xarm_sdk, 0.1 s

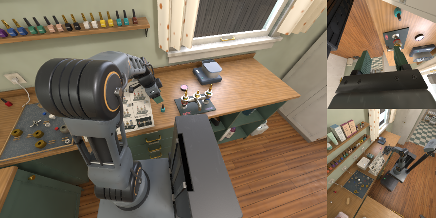R -78 -378 251, -37 -4 -93, 13 -99 0, 57. Base. Head -95 52. Camera -66 92 739, -5 -61 -79, -100 9 0
arm.set_servo_cartesian([-78.5, -377.8, 250.7, -179.7, 21.8, 7.5])
arm.set_gripper_position(516)
base.move(0.0, 0.0, 0.0)
head.move(-94.9, 51.9)

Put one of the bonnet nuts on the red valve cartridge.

arm.set_servo_cartesian([-18.5, -353.2, 253.8, -179.6, 19.7, 4.5])
base.move(-0.1, 0.0, 0.0)
head.move(-94.8, 52.0)
